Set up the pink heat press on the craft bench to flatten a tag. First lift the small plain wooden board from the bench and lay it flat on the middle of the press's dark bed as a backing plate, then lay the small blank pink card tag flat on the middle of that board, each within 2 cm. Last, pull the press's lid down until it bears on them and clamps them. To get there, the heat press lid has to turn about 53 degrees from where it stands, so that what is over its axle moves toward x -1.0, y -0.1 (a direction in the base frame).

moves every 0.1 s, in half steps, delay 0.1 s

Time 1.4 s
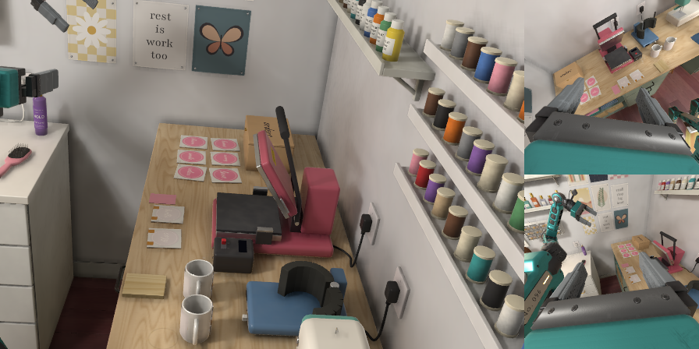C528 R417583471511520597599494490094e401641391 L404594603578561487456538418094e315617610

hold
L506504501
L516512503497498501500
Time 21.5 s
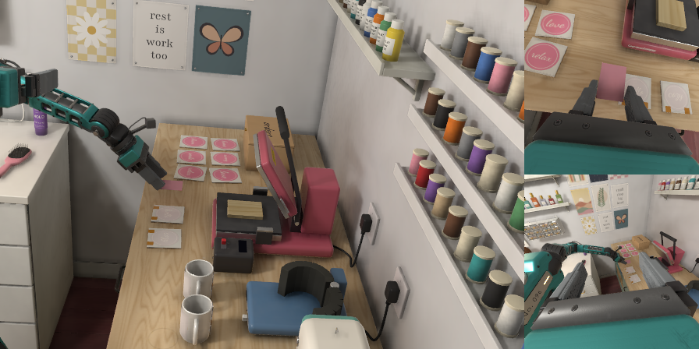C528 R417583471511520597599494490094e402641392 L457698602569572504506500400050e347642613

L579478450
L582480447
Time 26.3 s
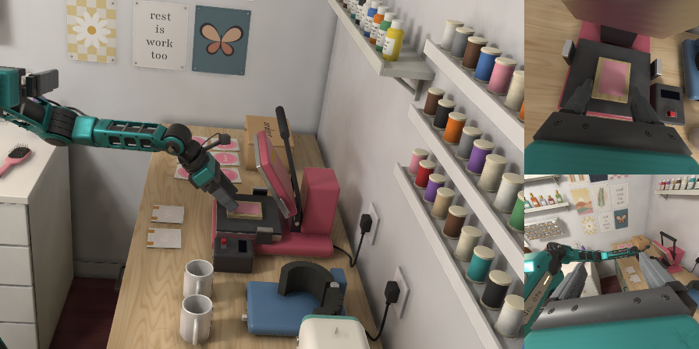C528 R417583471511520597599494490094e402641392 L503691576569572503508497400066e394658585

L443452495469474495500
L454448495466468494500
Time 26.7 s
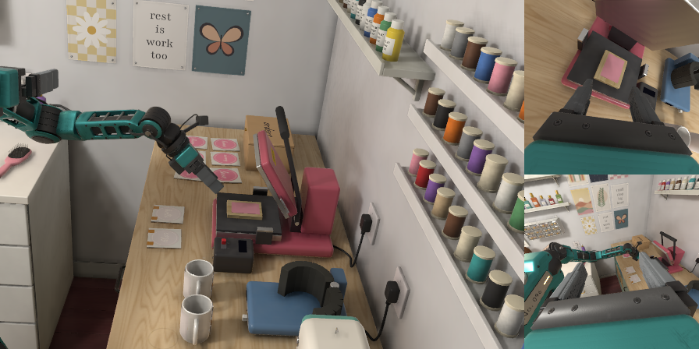C528 R417583471511519597599494490094e402641392 L492680575572569502527474407066e384660592

L507434499462468492500
L524430500464468493500
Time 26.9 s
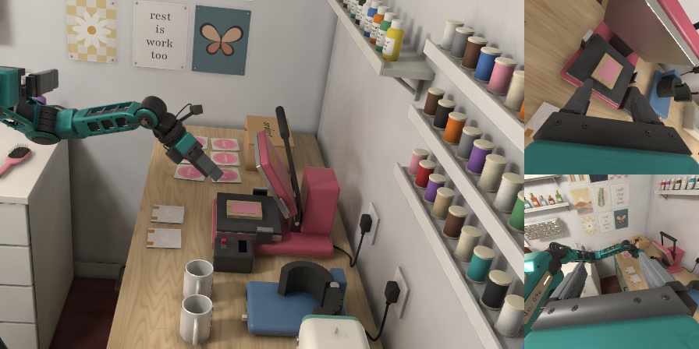C528 R417583471511520597599494490094e402641392 L491673575574568501538460417066e383661591

L537426501463468495500
L543424501463468495500
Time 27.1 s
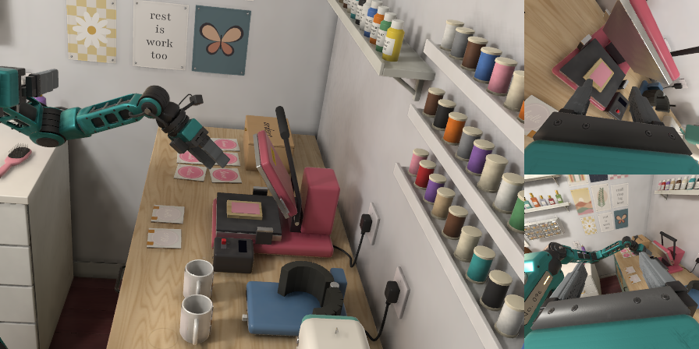C528 R417583471511520597599494490094e402641392 L494665575575566500546448428066e386661589

L546424505464468493500
L546424505464468493500
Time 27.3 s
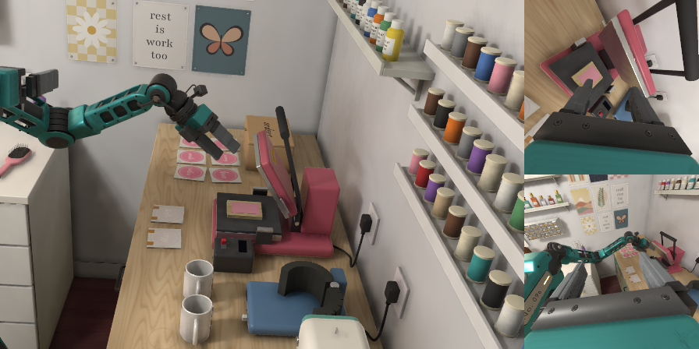C528 R417583471511520597599494490094e402641392 L499657576577564500553437443066e393659585

L545424502464468493500e553456484
L545426502464468493500e546444499
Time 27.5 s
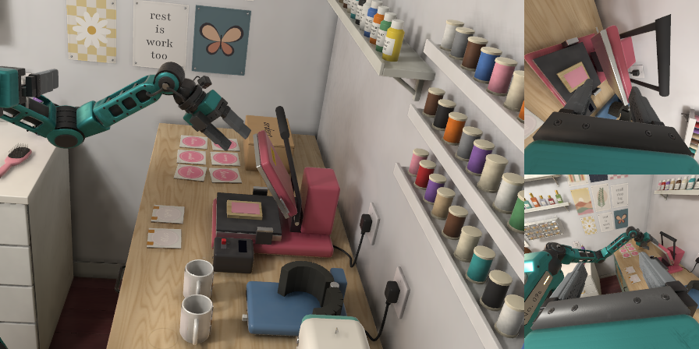C528 R417583471511520597599494490094e402641392 L505648576578562501557429460066e399656581

L546432505464468493500e542442499
L546444505466470494500e537446496
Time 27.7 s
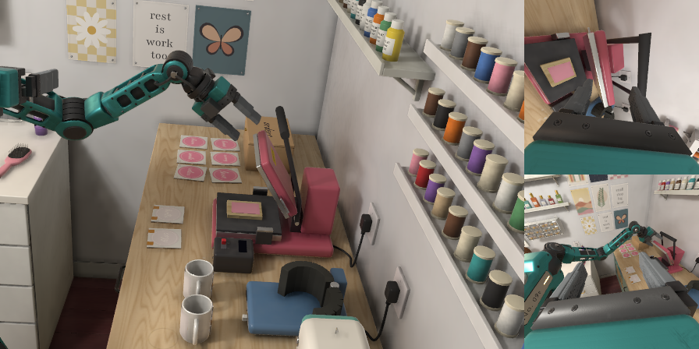C528 R417583471511520597599494490094e402641392 L510640576579561502560423477066e404650581

L549462504469472495500e533452490
L553482504479480497500e530454487
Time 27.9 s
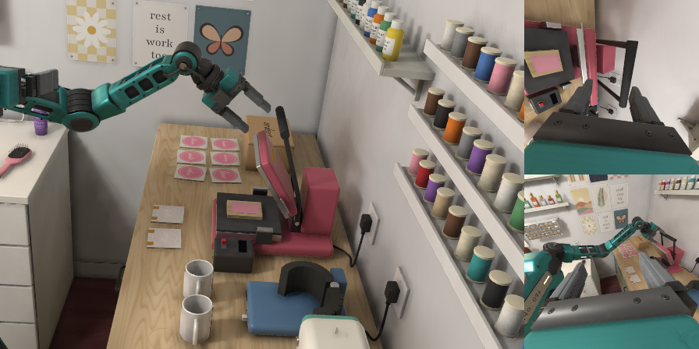C528 R417583471511520597599494490094e402641392 L515634577580560503560420494066e408643581

L557502503490492498500e528456486
L560520502e525460483
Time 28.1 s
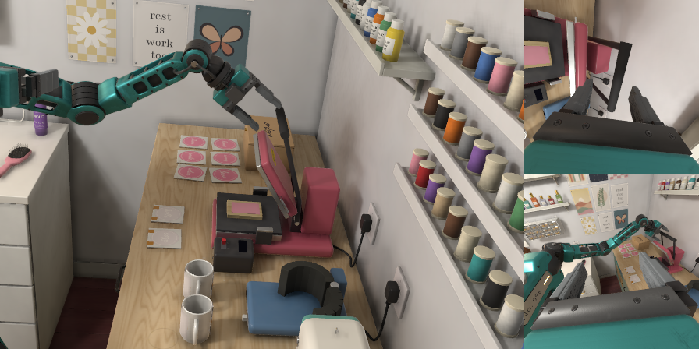C528 R417583471511520597599494490094e402641392 L521633577580559504559420504066e412638579

L557534503e522464479
L549534504503500499500e522470475
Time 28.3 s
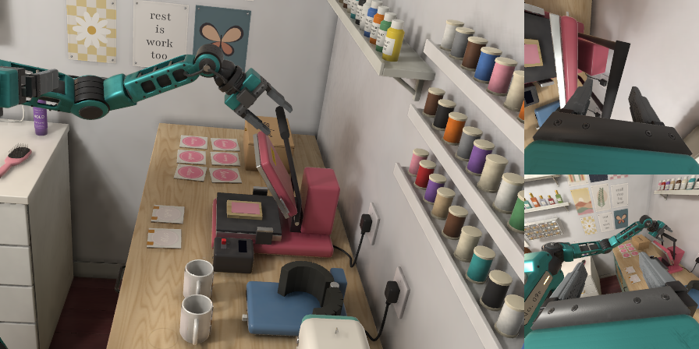C528 R417583471511520597599494490094e402641392 L528636578581559504559419505066e415633577

L534526502
L520516500
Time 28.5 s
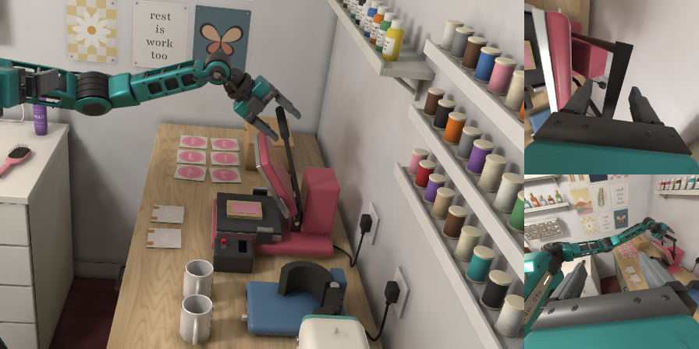C528 R417583471511520597599494490094e402641392 L533639578581559505559419504066e418630574

L509508500
hold
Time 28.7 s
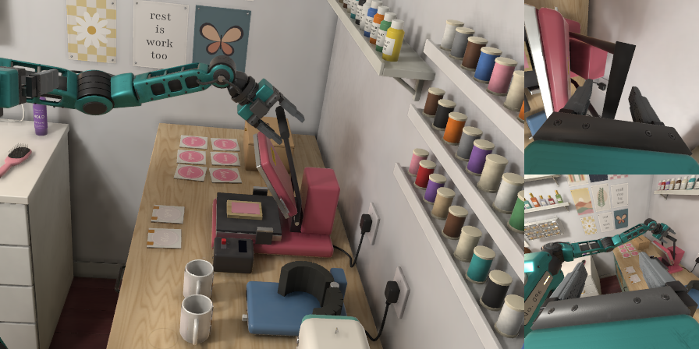C528 R417583471511520597599494490094e402641392 L534641578581559505559419504066e419628572

hold
hold
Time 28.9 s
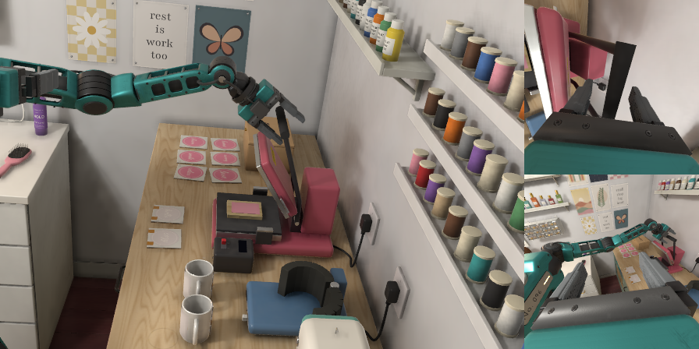C528 R417583471511520597599494490094e402641392 L535641578581559505559419504066e419628572

hold
L500502500500500500460
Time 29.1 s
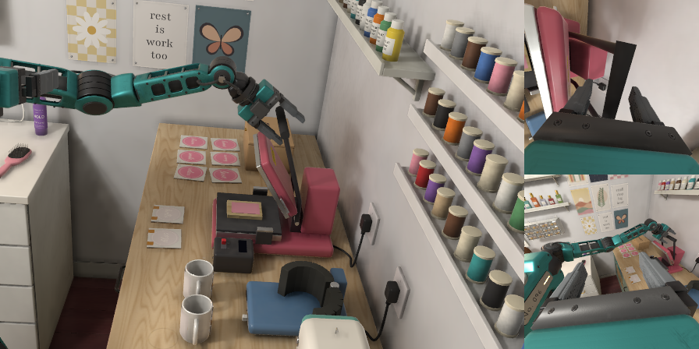C528 R417583471511520597599494490094e402641392 L535641578581559505559419504066e419628572

L500500500500500500460
L500500500500500500460
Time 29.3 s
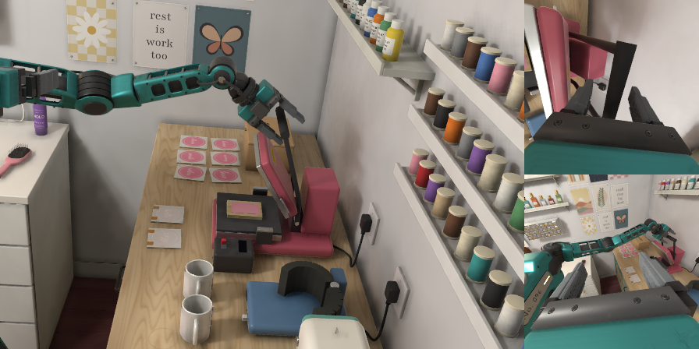C528 R417583471511520597599494490094e402641392 L535641578581559505559419504060e419628572

L500500500500500500460
L500500500500500500460
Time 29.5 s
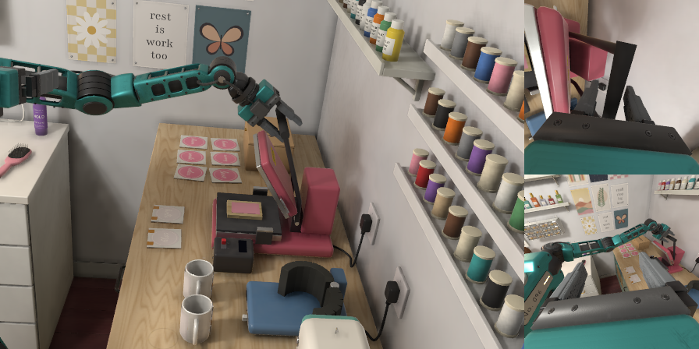C528 R417583471511520597599494490094e402641392 L535641578581559505559419504042e419628572

L500500500500500500463
hold
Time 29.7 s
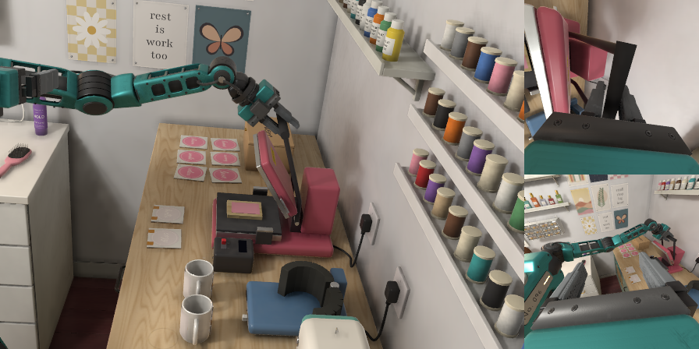C528 R417583471511520597599494490094e402641392 L535641578581559505558419504026e419628572

hold
L496504500
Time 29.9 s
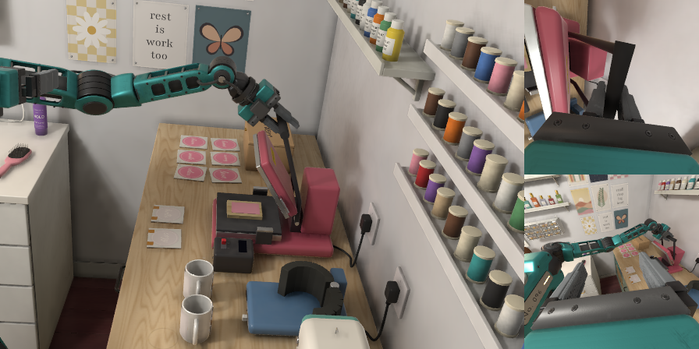C528 R417583471511520597599494490094e402641392 L535641578581559505558419504026e419628572

L489506500
L474510499
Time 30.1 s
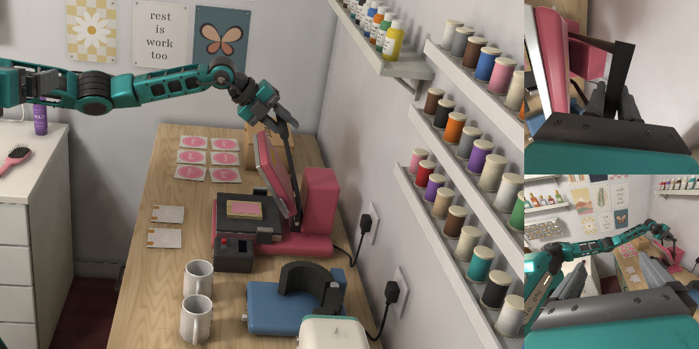C528 R417583471511520597599494490094e402641392 L534641578581558505558419504026e419628572

L457518499
L440528498
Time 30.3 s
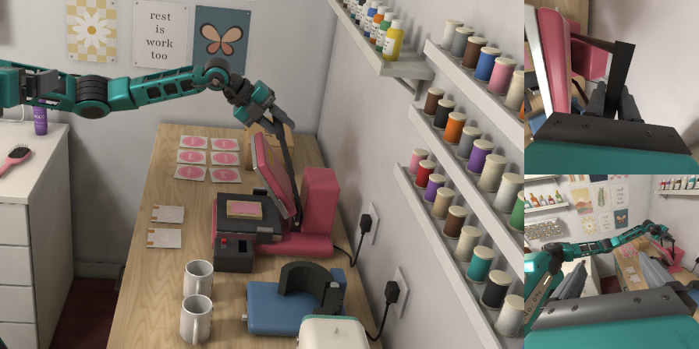C528 R417583471511520597599494490094e402641392 L531642578582557505557418504026e417632575

L427540496
L419552495
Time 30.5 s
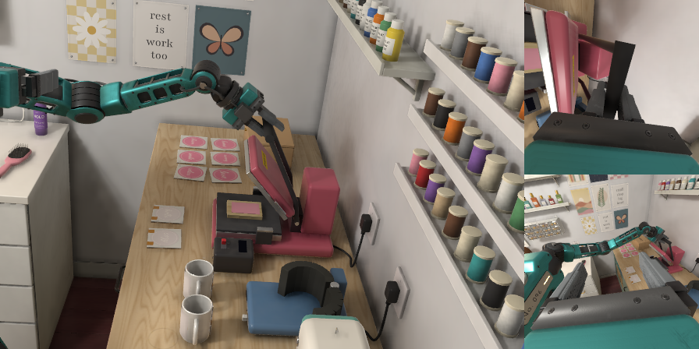C528 R417583471511519597599494490094e402641392 L524644577582557505557418504026e412638580

L418566497
L421576496
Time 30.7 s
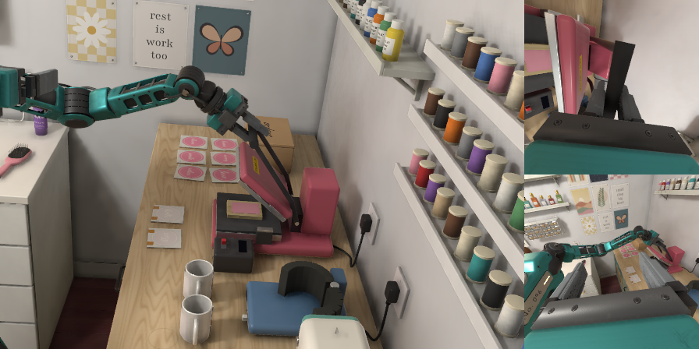C528 R417583471511519597599494490094e402641392 L515649577582556505556417503026e405644585

L427584496
L437586499
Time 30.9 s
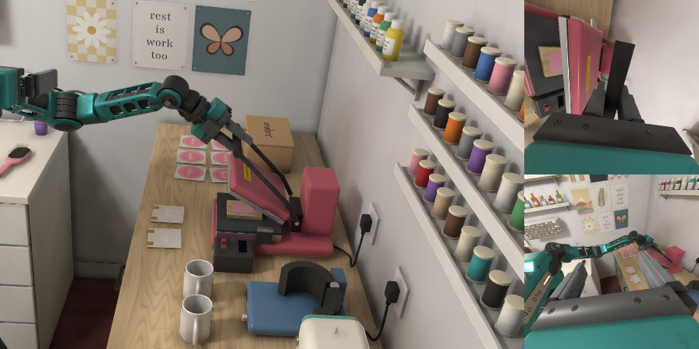C528 R417583471511519597599494490094e402641392 L507656576582557505556418504026e397650590

L448586499
L461574500
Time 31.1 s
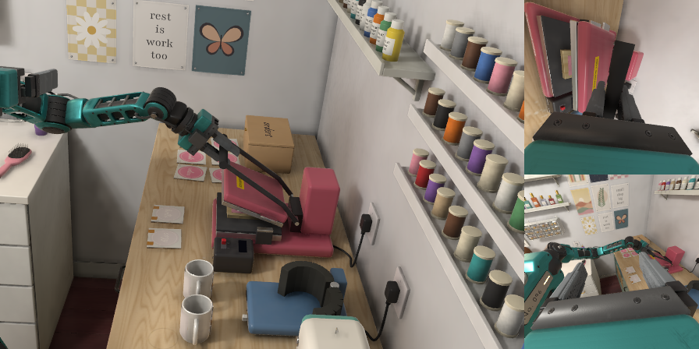C528 R417583471511519597599494490094e402641392 L500664576582557505557418504026e389654593

L471560501
L482546501
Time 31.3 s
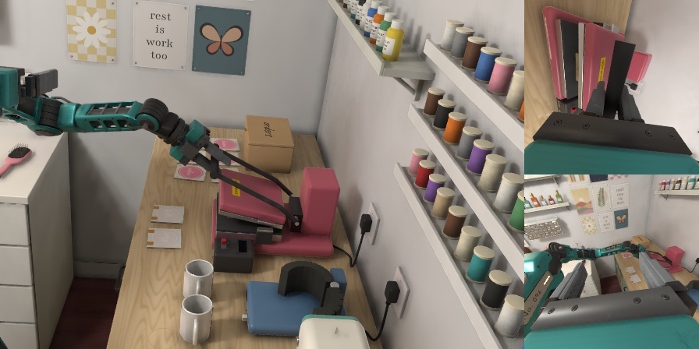C528 R417583471511519597599494490094e402641392 L496671576582557505557418504026e384657595

L488534501
L493526501
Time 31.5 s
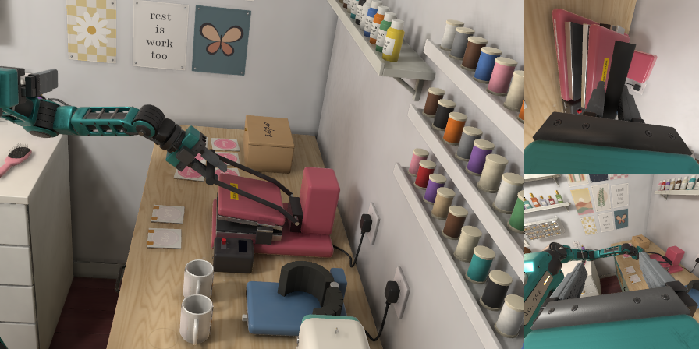C528 R417583471511519597599494490094e402641392 L495674576582557505557418504026e381658595

L493522501
L493522501
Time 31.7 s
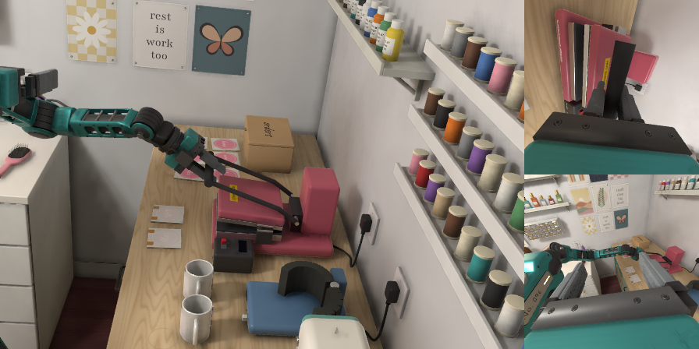C528 R417583471511519597599494490094e402641392 L494675575582557505557418504026e380659595

hold
hold
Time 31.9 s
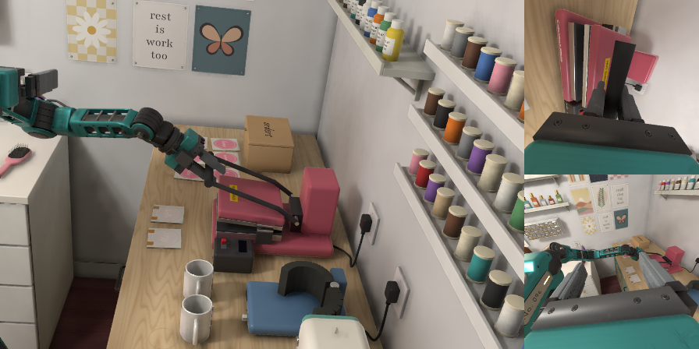C528 R417583471511519597599494490094e402641392 L494675575582557505557418504026e380659595

L495520502499500506534
L495518502
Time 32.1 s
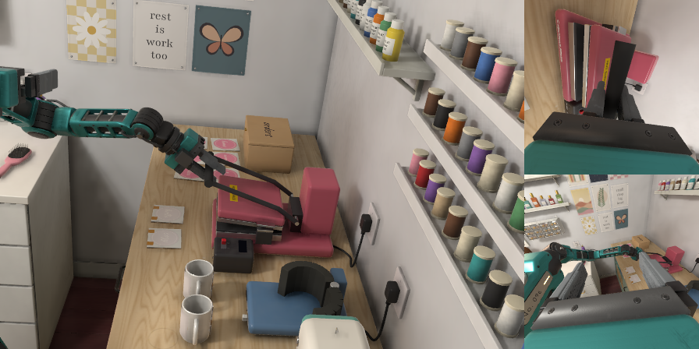C528 R417583471511519597599494490094e402641392 L494675575582557504557418504026e380659595

L497516503
L502504501499500502500
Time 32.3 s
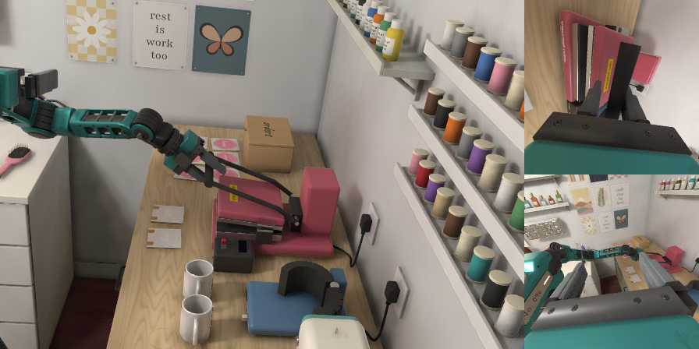C528 R417583471511520597599494490094e402641392 L493677576581559504558419504041e380659595

L503496499
L500494500
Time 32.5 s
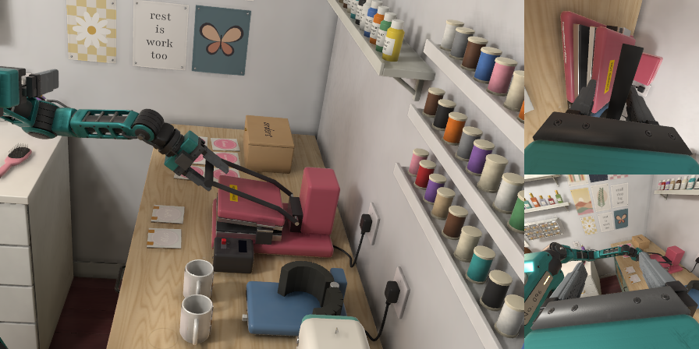C528 R417583471511520597599494490094e402641392 L494677576581559504559419504059e380659595

L494490499
L481484498
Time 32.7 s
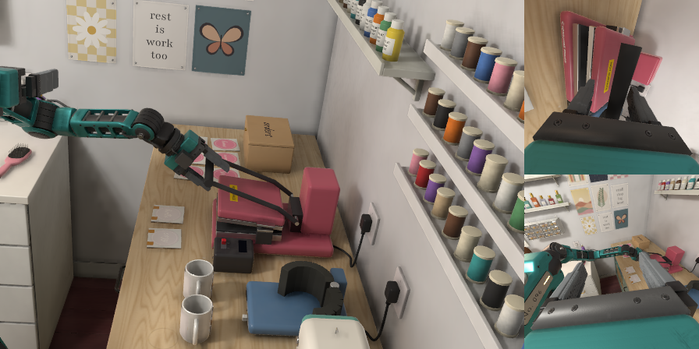C528 R417583471511520597599494490094e402641392 L494677576581559504559419504060e380659595

L464474497
L449466497
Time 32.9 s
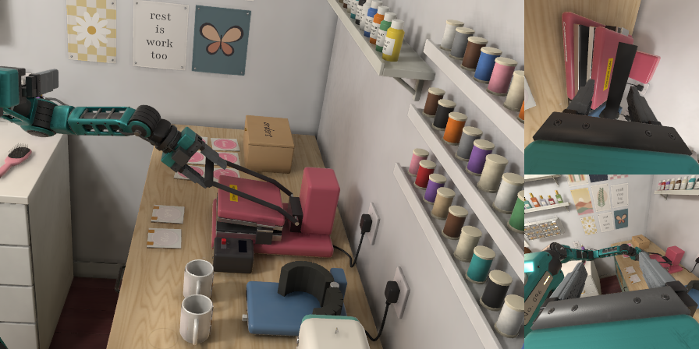C528 R417583471511520597599494490094e402641392 L491675575581559504559419504060e379658596

L443460497e461476533
L445462496e464474532
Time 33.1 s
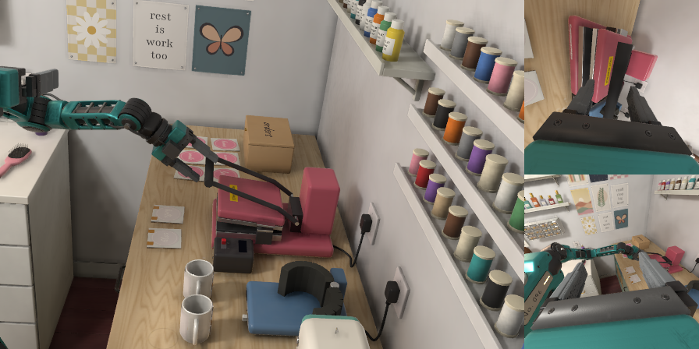C528 R417583471511520597599494490094e402641392 L485670575581559504559419504060e375657599

L460472498e474480524
L475484498
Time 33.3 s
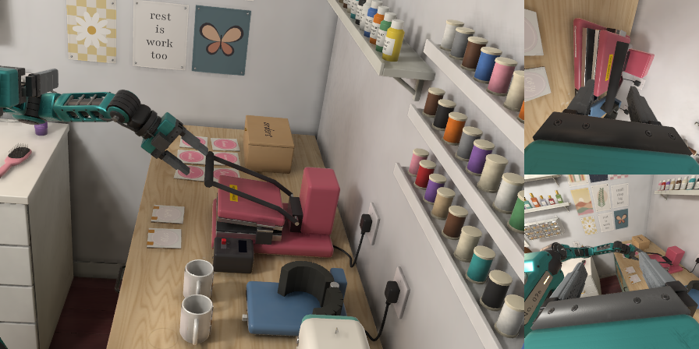C528 R417583471511519597599494490094e402641392 L479666575581559504559419504060e371654603

L489492500
hold
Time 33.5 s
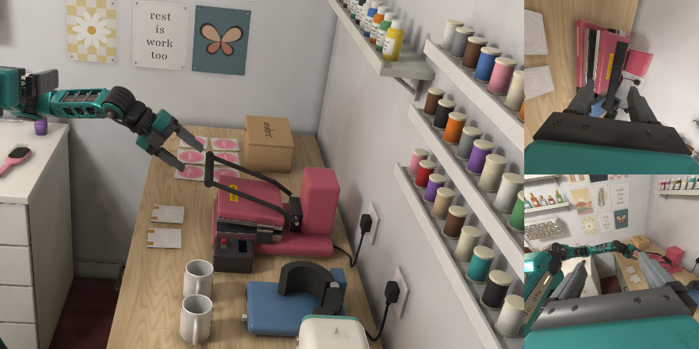C528 R417583471511519597599494490094e402641392 L477665575581559504559419504060e369653605

hold
hold
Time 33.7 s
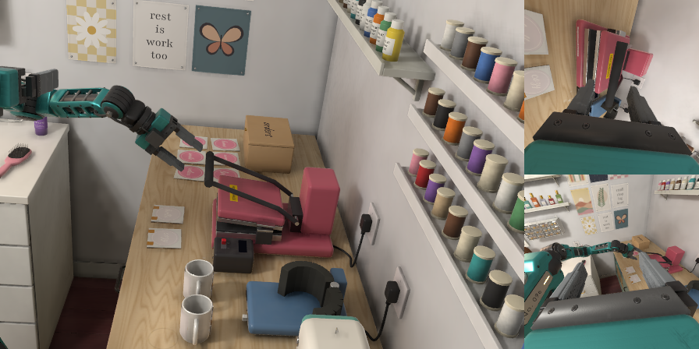C528 R417583471511520597599494490094e402641392 L477665575581559504559419504060e369652605

hold
hold
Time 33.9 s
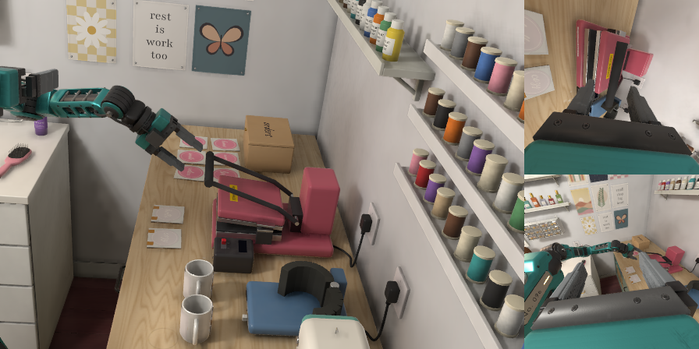C528 R417583471511520597599494490094e402641392 L477665575581559504559419504060e369652605

hold
hold
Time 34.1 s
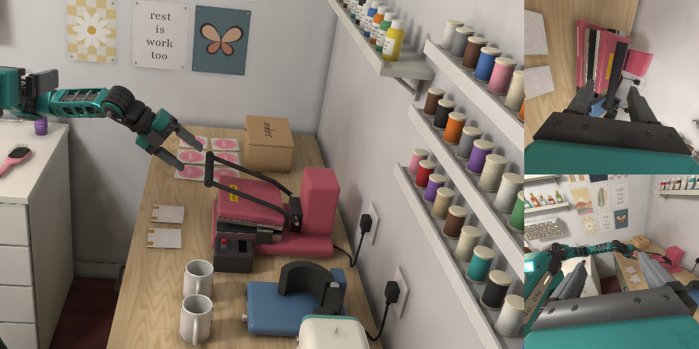C528 R417583471511520597599494490094e402641392 L477665575581559504559419504060e369652605

hold
hold
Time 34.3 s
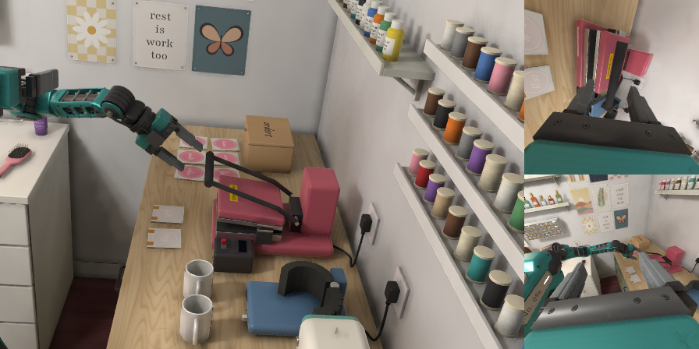C528 R417583471511520597599494490094e402641392 L477665575581559504559419504060e369652605

hold
hold
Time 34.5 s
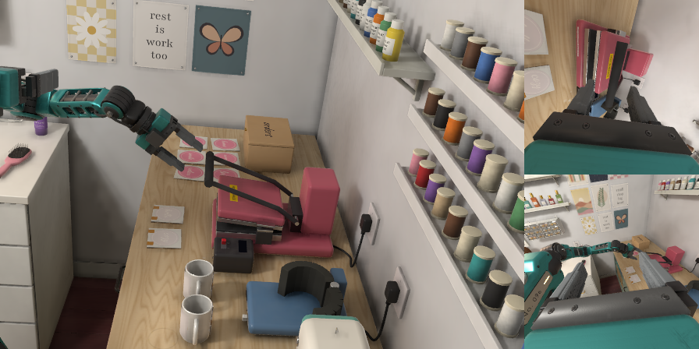C528 R417583471511520597599494490094e402641392 L477665575581559504559419504060e369652605

hold
hold
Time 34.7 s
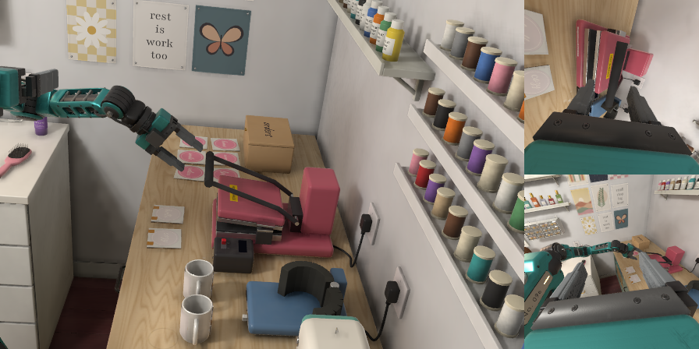C528 R417583471511520597599494490094e402641392 L477665575581559504559419504060e369652605

hold
hold
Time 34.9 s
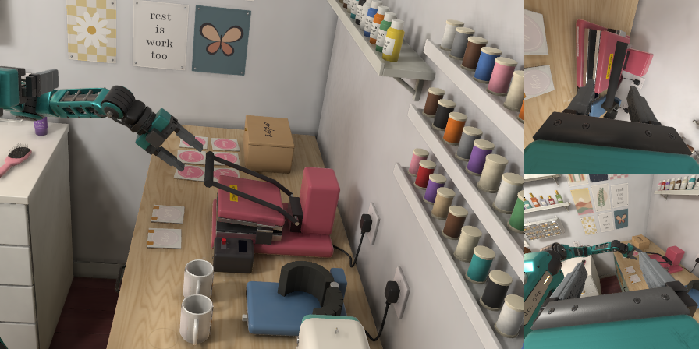C528 R417583471511520597599494490094e402641392 L477665575581559504559419504060e369652605

done
